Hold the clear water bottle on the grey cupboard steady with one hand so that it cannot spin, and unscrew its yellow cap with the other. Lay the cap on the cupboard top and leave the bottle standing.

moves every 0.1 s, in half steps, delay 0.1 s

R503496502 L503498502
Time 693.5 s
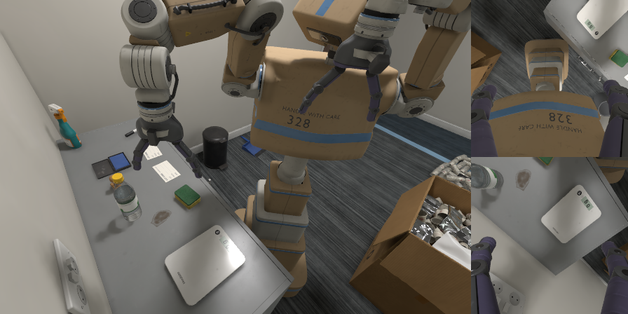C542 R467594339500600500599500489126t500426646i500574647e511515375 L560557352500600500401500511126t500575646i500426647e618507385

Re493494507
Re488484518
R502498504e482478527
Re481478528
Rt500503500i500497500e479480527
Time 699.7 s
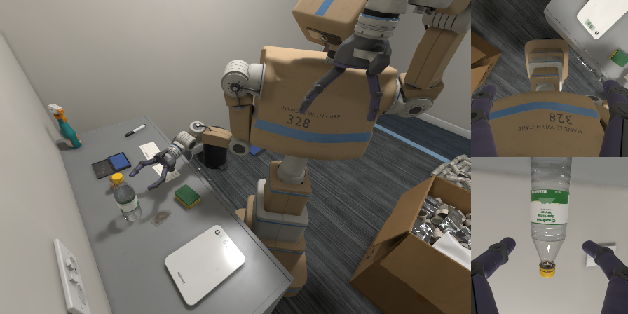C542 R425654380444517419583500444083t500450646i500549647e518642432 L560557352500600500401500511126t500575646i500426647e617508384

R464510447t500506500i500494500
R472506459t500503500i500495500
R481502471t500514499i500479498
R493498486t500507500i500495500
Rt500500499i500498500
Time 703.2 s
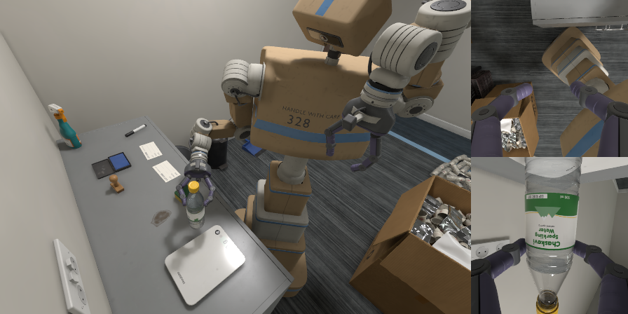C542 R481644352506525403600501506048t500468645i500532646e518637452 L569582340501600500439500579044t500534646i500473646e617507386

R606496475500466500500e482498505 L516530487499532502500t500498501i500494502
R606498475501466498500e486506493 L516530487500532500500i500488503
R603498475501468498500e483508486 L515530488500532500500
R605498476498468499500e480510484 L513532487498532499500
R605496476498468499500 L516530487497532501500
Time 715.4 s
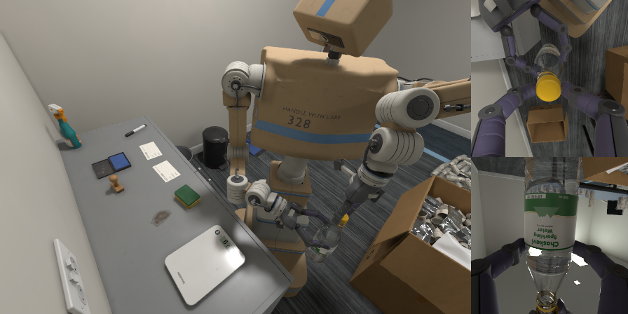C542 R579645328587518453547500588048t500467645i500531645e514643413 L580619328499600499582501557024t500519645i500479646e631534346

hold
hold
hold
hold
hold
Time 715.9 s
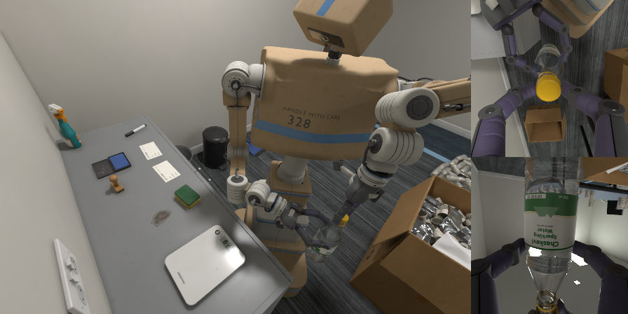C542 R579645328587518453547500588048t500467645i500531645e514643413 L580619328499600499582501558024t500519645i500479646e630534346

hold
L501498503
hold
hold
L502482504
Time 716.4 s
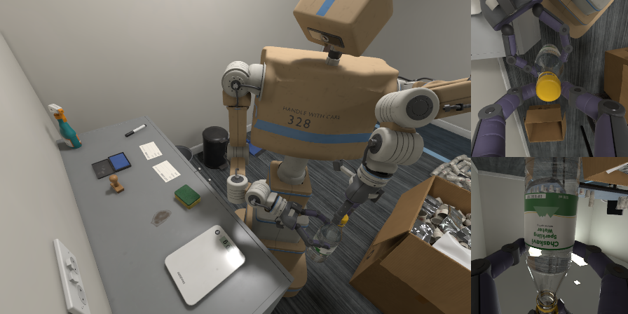C542 R579645328587518453547500588048t500467645i500531645e514643413 L580620328499600499582501558024t500519645i500479646e630534346

L502464504
L501456503
R498496503t500533487i500455481 L501458503e497472519
R487496506500504500500 L494474501499508502500e496478517
R469496510502510501500 L489488498497516505500
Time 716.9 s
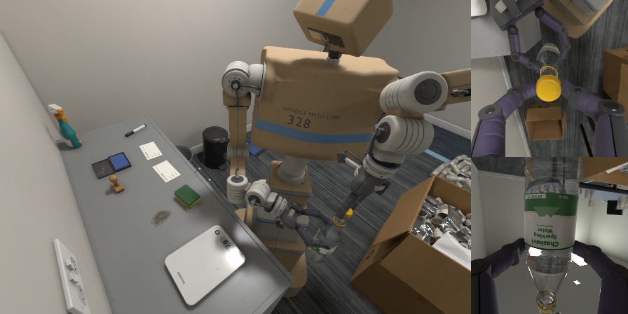C542 R579645328587518453547500588048t500467645i500531645e514643413 L580612328499600499582501558024t500519645i500479646e630530349

R444494518502518504500e494504542 L481496497496524507500
R421494524502524504500e489504560 L474496495496532509500
R406494529503528502500t500532488i500453479e483502568 L471498493493536510500
R399496529503530502500e481498572 L471500493491536511500
R398494530503532502500 L471504493491536511500
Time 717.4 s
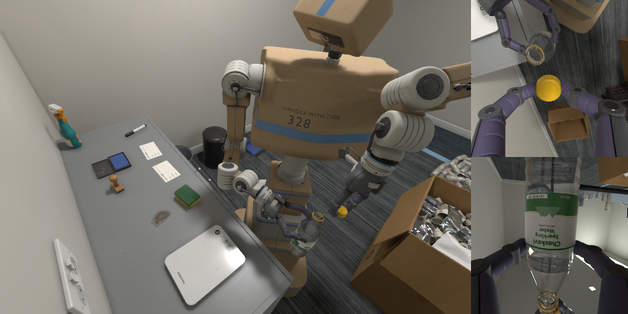C542 R562645332577521440562499579048t500468645i500532646e511643426 L574611326492600496593508537024t500519645i500479646e630528350

R396494529503532502500 L473508494491536511500
R397494528502532501500 L474516492489534509500
R395494528502532501500 L474522492489536509500
R396494529502532501500e499480559 L474528492490536508500
R395494531501534503500e505480557 L474532492489536509500
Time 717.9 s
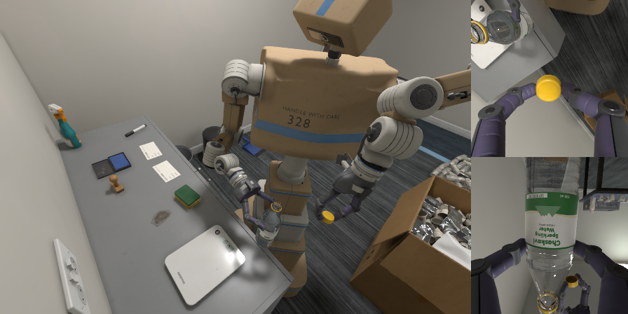C542 R534644339557524421581498558048t500468645i500532646e506640445 L566614324482598492598518504024t500519645i500479646e629531348

R396496529501534503500e506478552 L476538493489534509500
R397496528500534500500e503480545 L477542494487534508500
R397494528500534500500e506480538 L476548493487534508500
R396494529499534502500e507482533 L474552492484534509500
R397494528499532502500e507484526 L475552491484534509500
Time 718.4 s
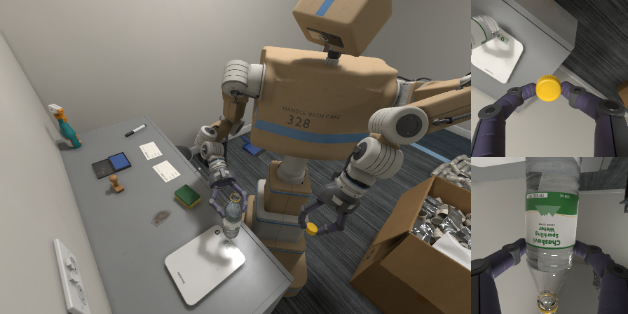C542 R505644346531526408595499531048t500468645i500532646e507634459 L558626321472596490593524471024t500519645i500479646e627538345

R399494529499532502500 L477552494486534507500
R397494527499534502500 L476552493483534508500
R397496528497534501500 L476552493483532508500
R400496527497532501500 L476552493481532507500
R397494528497532501500 L476554493481532507500e488552489
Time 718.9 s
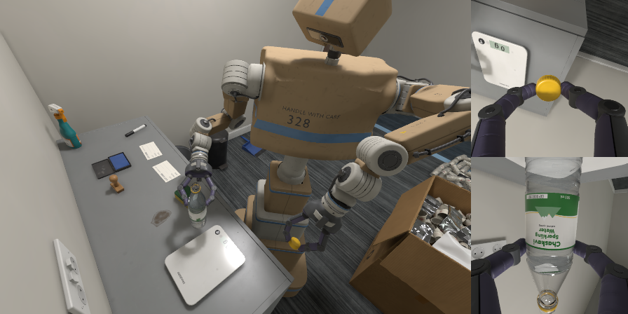C542 R477644353503525403600500503048t500468645i500532646e508631464 L551640319463592486577523441024t500519645i500479646e624548342

R397494528497534501500 L474552492481532507500e494564487
R400494527497534501500 L477552492479532506500e499568487
R397494528497534501500 L477554492477532506500e499572490
R397494528496532502500e493508488 L476556493477530506500t500472486i500542475e496576495
R397494528494532501500e489518473 L474560495478530507500t500476489i500538480e494580501
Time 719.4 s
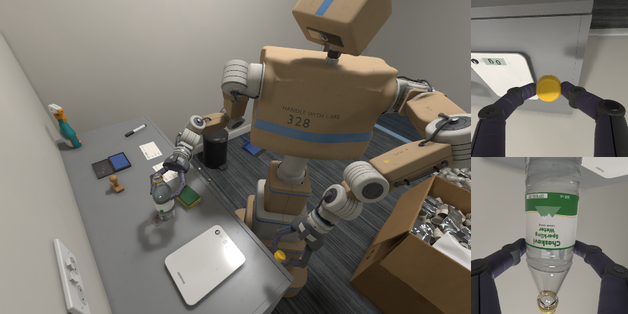C542 R449643360475523406597500474048t500468645i500532646e507631463 L543655316454587483555513418024t500519645i500479646e622564339

R401494525494532501500e488520468 L476560493479528506500t500478491i500534483e494580506
R407500524494532501500 L480562494483522503500t500480492i500532485e492580512
R412508523496528502500 L486562496486516503500t500481492i500530486e487576516
R437524518496520502500 L492562497t500482493i500529487e487566520
R463538512497514501500 L496556499t500483493i500527488e483558522
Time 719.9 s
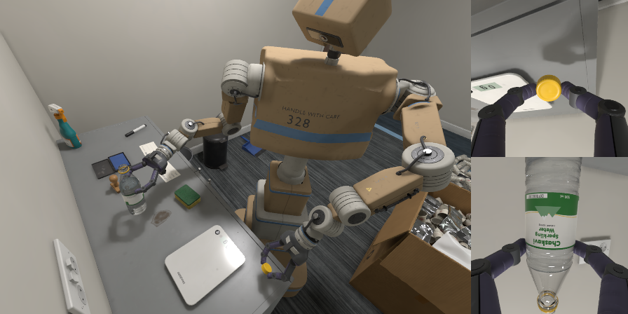C542 R422644366450519416586499449048t500468645i500532646e504635456 L537672314446582481535501406025t500520646i500479646e620584341

R487546506 L497540501t500483494i500526489e484544520
R499544502 L497524501t500484494e487530516
R502532501 L497516501
R502516501 L496510502i500525490
L497504501t500484494i500524490
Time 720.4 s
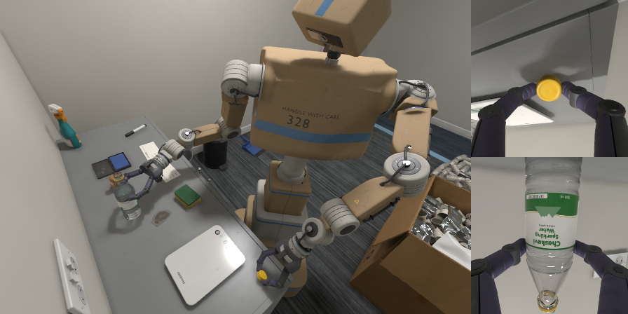C542 R416656368445518419583498444048t500468645i500532646e504638452 L535682313446582481534500406025t500521646i500479646e617595345

hold
R504496501 L503498502
hold
Rt500525492i500463487 Lt500488496i500518494
R502498504t500509498i500487497 Lt500496499i500506498
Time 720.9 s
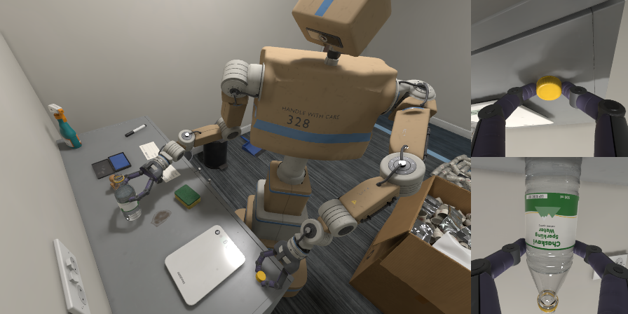C542 R416657368445518419583499444048t500468645i500532646e504638452 L534683313446582480534500406025t500521646i500479646e616595346

Rt500499500i500501500 Lt500501500i500499500
Rt500497500i500502500 Lt500503500i500497500
Rt500495500i500503500 Lt500505500i500496500
R502498501t500485500i500513500 Lt500511500i500490500
R503498502t500485501i500514500 Lt500512500i500489500
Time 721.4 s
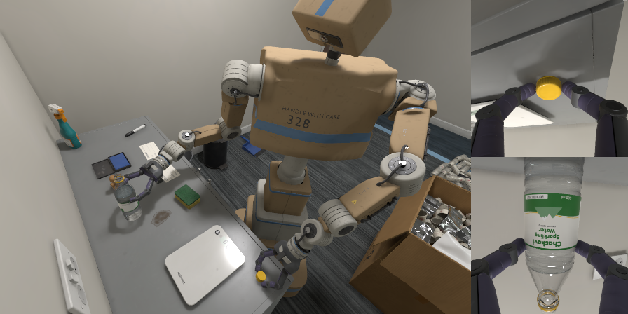C542 R416657368445518419583499444057t500464645i500537646e504638452 L534683313446582480534500406031t500524646i500476646e616595346

R510492514t500491501i500512500 L505486503t500511500i500489500
R520488528i500504500 L511470505i500492500
R535480548t500501500i500499500 L520444506t500499500i500499500
R546474564 L525426509t500497500i500503500
R552472573 L527416511t500496500
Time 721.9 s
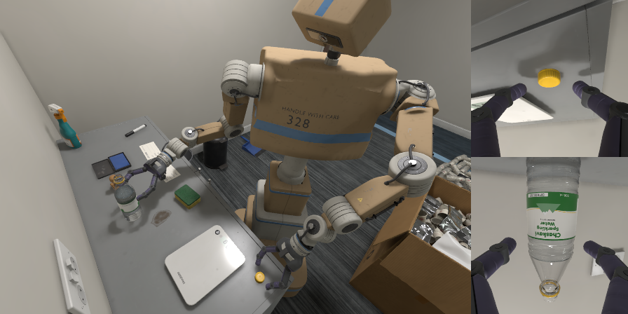C542 R420655373445518419583498444083t500451646i500550646e508636456 L536678314446582480534500406056t500536646i500464646e620591342

R549472571 L525418512t500498500
R539478557 L521434509
R526484537 L514456504i500501500
R512492518 L508478503
hold
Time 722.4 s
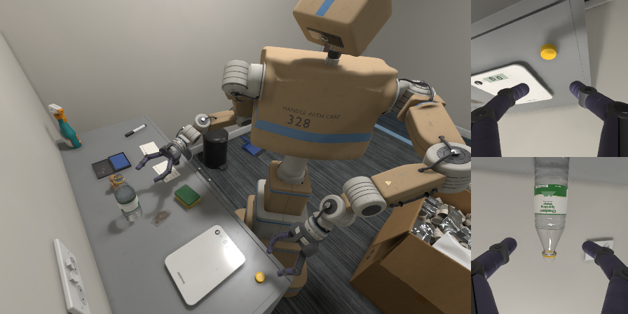C542 R431650388445518419582498443081t500452646i500549646e521628467 L542660316446582480534500406049t500533646i500467646e629579337

hold
hold
hold
hold
hold
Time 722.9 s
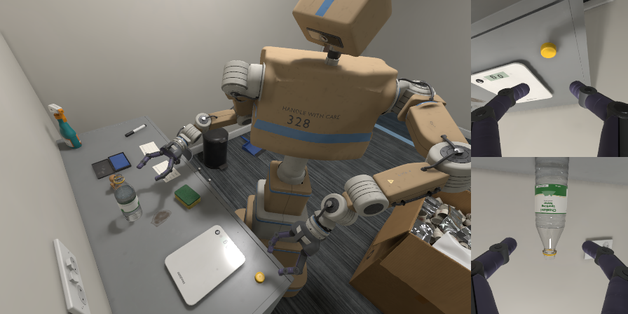C542 R431650389445518419583498444081t500452646i500549646e521627467 L542660316446582480534500406049t500533646i500468646e630578337

hold
hold
hold
hold
hold
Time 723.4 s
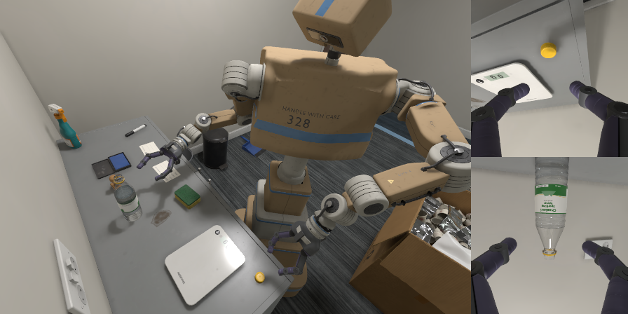C542 R431650389445518419583498444081t500452646i500549646e521627467 L542660316446582480534500406049t500533646i500468646e630578337

done
